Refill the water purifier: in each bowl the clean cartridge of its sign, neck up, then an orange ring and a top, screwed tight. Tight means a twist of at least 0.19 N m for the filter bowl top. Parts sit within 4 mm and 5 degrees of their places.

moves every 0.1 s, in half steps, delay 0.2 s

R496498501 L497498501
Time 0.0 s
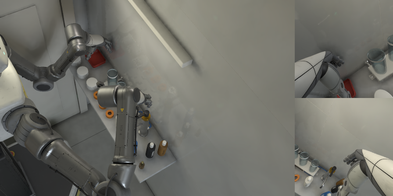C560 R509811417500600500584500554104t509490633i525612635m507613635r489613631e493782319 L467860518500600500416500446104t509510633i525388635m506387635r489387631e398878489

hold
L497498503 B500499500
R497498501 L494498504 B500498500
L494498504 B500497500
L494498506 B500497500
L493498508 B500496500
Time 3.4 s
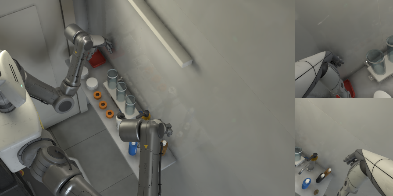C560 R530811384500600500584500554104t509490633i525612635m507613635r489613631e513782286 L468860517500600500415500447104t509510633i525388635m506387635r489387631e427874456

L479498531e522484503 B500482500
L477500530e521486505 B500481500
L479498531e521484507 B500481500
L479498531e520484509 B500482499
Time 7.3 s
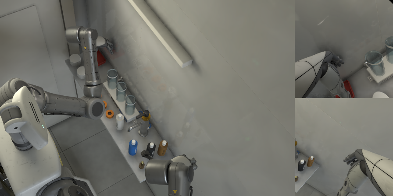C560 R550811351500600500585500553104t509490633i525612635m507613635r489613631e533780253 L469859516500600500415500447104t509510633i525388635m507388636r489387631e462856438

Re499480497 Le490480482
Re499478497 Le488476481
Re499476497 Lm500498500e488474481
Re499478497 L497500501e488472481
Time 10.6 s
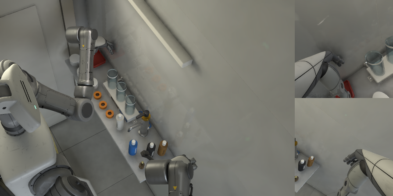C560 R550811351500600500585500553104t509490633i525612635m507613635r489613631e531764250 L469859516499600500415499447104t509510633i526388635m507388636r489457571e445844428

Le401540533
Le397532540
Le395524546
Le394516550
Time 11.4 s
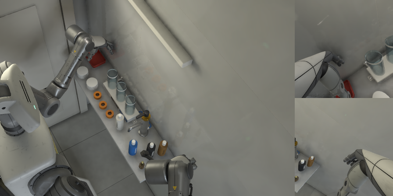C560 R550811351500600500585500553104t509490633i525612635m507613635r489613631e531764250 L469860516499600500415499447104t509510633i526388635m507388635r489457571e403854445

Le400464573
Le406454575
Le412444577
Le420434578
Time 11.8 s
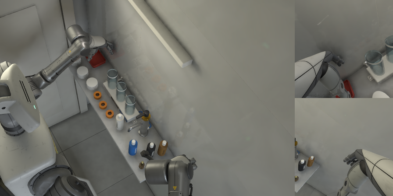C560 R550811351500600500585500553104t509490633i525612635m507613635r489613631e531764250 L469860516499600500415499447104t509510633i526388635m507387635r489457571e383847459

Le429426577
Le437416578
L499496502t500498501i500501501m500501500e446410574
L503492492t501494501i500504501m500504500e468432555
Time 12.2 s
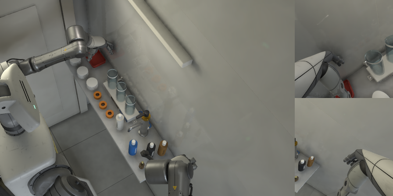C560 R550811351500600500585500553104t509490633i525612635m507613635r489613631e531764250 L468860516499600500415499447104t509510633i526388635m507387635r489457571e367832475

L508486477t501491501i500508501m500508500e491470525
L516476453499502497500t502490500i500509500m500510500
L526468431501506498500m500511500
L532460414500510500500m500510500
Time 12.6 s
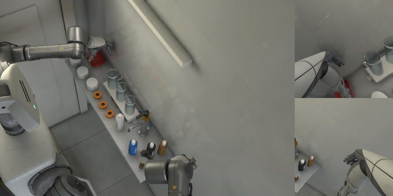C560 R550811351500600500585500553104t509490633i525612635m507613635r489613631e531764250 L470859513499600500415499447092t510503634i525397638m507393635r489457571e363824481

L535458406500512500500t500498499i500503499m500510500
L536458404500514500500t501494500i500507499m500510500
L537460405500516500500t501491500i500510500m500511500
L536460402498518499500t502490500i500510500m500511500
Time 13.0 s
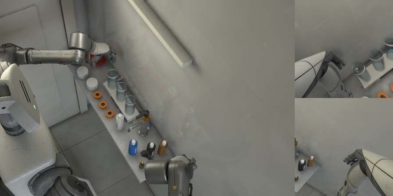C560 R550811351500600500585500553104t509490633i525612635m507613635r489613631e531764250 L476851496500600500412500453076t511497634i525402636m507406635r489457571e370827482

L536462402498518499500t502490500i500510500m500511500
L534464402498520499500t502489500i500510500m500505500
L537468401498520499500t502490500i500505500m500504500
L538472399500522500500t500497500i500505500
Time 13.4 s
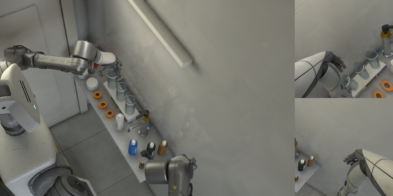C560 R550811351500600500585500553104t509490633i525612635m507613635r489613631e531764250 L484844476500600501407500463050t513484634i526415636m507421635r489457571e383829482

L538474399500522500500t500497500i500504500e583498504
L537476401497522501500t500498500i500503500m500502500e584496502
L535480400497522501500t501487498i499506499m500507498r500500498e586502490
L536484398498522499500t500499500i500501500m501500500r500499500
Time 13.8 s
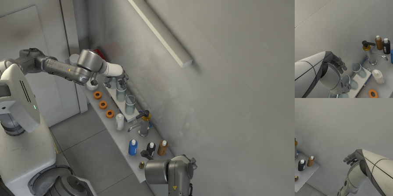C560 R550811351500600500585500553104t509490633i525612635m507613635r489613631e531764250 L493838455500600501402500478038t514477634i525422636m507423635r489457571e400830482

L536486398498520499500m500498500r500500501
L538492397498520499500t499505501r500500501
L538498399498520499500
L535508400498518499500
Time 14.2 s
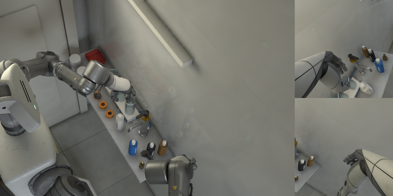C560 R550811351500600500585500553104t509490633i525612635m507613635r489613631e531764250 L501835435500600500400500492034t514474634i525424635m507424635r489456571e418832476

L534522402498516499500
L531542411500516500500
L526562424501514498500
L517574446499512497500
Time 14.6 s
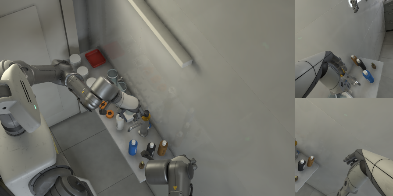C560 R550811351500600500585500553104t509490633i525612635m507613635r489613631e531764250 L509839414499600500400499505035t514475634i525424636m507424635r489456571e431835466

L507578467496508499500
L501566485498504499500
L499550496
L497528501
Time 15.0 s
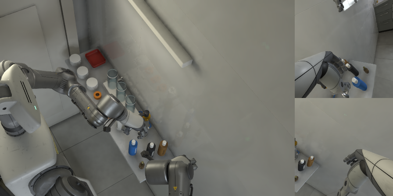C560 R550811351500600500585500553104t509490633i525612635m507613635r489613631e531764250 L513853404499600500401499513035t514475634i525424636m507424635r489456571e428840461

hold
hold
hold
hold
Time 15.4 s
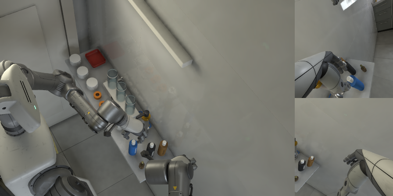C560 R550811351500600500585500553104t509490633i525612635m507613635r489613631e531764250 L513859403500600500401500513035t514475634i525424636m507424635r489456571e426841460

hold
hold
L495498502
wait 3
L498514499t501497500i500503500m500501500
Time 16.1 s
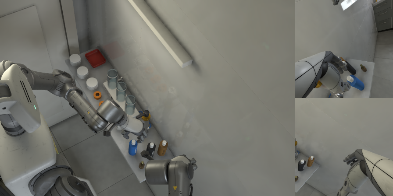C560 R550811351500600500585500553104t509490633i525612635m507613635r489613631e531764250 L513858404500600500401500513035t514475634i525424636m507424635r489456571e426841461

L500528500t501494500i500505500m500504500
L500536500i500506500
L498532499499500497500t501495500i500506500m500504500e487504502
L496520501t501496500i500506500m500504500
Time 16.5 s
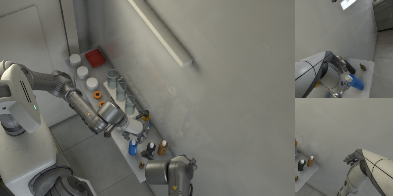C560 R550811351500600500585500553104t509490633i525612635m507613635r489613631e531764250 L513863403499600500401499513027t515470634i525428636m507427635r489456571e424842460

Lt501496500i500506500m500504500
Lt501496500i500506500m500504500
Lt501496500i500506499m500504500
L498498499t501496500i500506499m500504500
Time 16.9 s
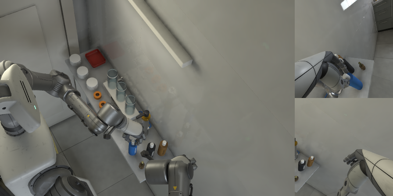C560 R550811351500600500585500553104t509490633i525612635m507613635r489613631e531764250 L513866404500600500401501513016t516466634i526436636m507432635r489456571e423842461

Lt500501500i500501500m500504501
Lm500504501
Lm500505500
Lt500497499i499502499m500501499
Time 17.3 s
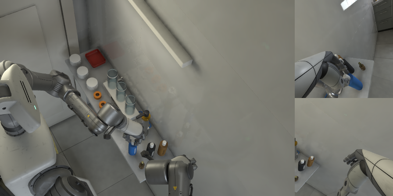C560 R550811351500600500585500553104t509490633i525612635m507613635r489613631e531764250 L513866403500600500401501513013t516466635i526437636m507437636r489456571e423842460

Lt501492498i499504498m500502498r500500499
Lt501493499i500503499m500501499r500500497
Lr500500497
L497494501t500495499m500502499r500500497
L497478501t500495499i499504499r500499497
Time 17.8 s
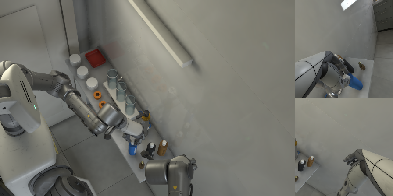C560 R550811351500600500585500553104t509490633i525612635m507613635r489613631e531764250 L513866403500600500401501513011t516465634i526438635m507437635r489456569e423842460

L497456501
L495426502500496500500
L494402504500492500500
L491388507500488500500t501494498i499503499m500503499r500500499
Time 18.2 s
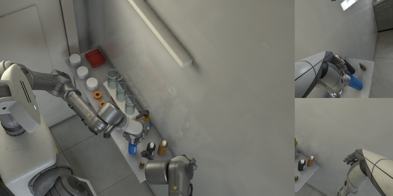C560 R550811351500600500585500553104t509490633i525612635m507613635r489613631e531764250 L513860404501600500401501512011t516465635i526439636m507437635r489455566e426841461

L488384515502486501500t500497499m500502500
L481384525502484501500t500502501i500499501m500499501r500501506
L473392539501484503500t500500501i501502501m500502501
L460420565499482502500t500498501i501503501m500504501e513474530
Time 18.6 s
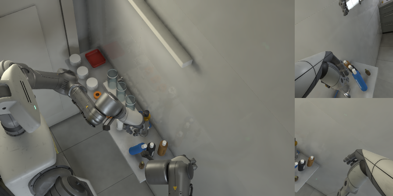C560 R550811351500600500585500553104t509490633i525612635m507613635r489613631e531764250 L512838406501600500400501504002t517459633i525442635m507440634r489456565e437836461

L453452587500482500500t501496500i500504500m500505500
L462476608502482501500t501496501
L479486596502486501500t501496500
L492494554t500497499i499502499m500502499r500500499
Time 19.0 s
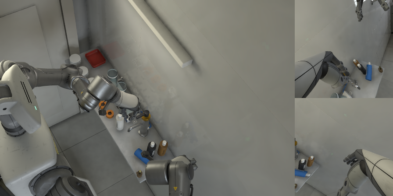C560 R550811351500600500585500553104t509490633i525612635m507613635r489613631e531764250 L504824419501600499400501492000t517458634i526445636m507444635r489456571e434832469

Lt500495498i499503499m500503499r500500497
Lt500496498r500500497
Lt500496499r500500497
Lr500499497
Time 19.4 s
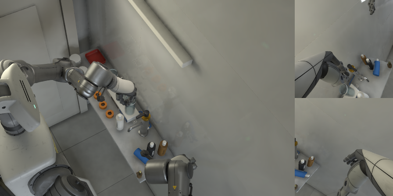C560 R550811351500600500585500553104t509490633i525612635m507613635r489613631e531764250 L503823429501600500401501487000t517456634i526445636m507446635r489456569e430831472

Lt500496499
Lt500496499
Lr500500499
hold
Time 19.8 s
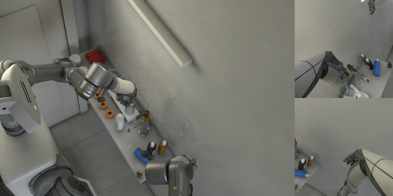C560 R550811351500600500585500553104t509490633i525612635m507613635r489613631e531764250 L503823429501600500401501487000t517456634i525445636m507446635r489455566e430831472

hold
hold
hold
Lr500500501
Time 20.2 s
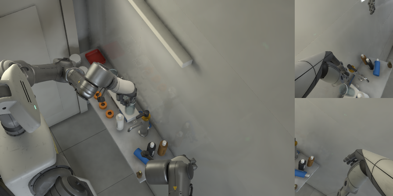C560 R550811351500600500585500553104t509490633i525612635m507613635r489613631e531764250 L503823429500600500401501487000t517456634i525445636m507446635r489456565e431831472

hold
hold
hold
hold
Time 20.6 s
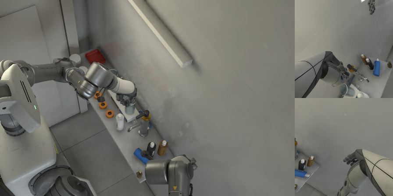C560 R550811351500600500585500553104t509490633i525612635m507613635r489613631e531764250 L503823429501600500401501487000t517456634i526445636m507446635r489456566e430831472

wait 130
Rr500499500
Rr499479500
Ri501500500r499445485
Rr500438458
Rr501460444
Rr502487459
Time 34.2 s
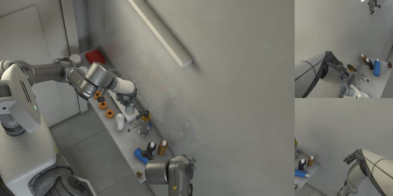C560 R550811351500600500585500553104t509490633i526612635m507613635r488556613e531764250 L503823429501600500401501487000t517456634i526445636m507446635r489456566e430831472

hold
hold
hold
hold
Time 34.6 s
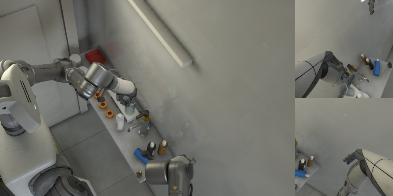C560 R550811351500600500585500553104t509490633i526612635m507613635r490543572e531764250 L503823429501600500401501487000t517456634i525445636m507446635r489456566e430831472

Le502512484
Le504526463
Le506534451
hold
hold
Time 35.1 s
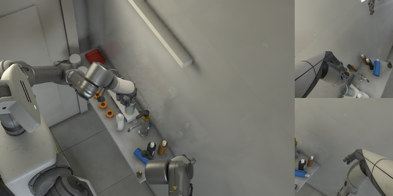C560 R550811351500600500585500553104t509490633i526612635m507613635r490543572e531764250 L503823429501600500401500487000t517456634i525445636m507446635r489456566e431836466

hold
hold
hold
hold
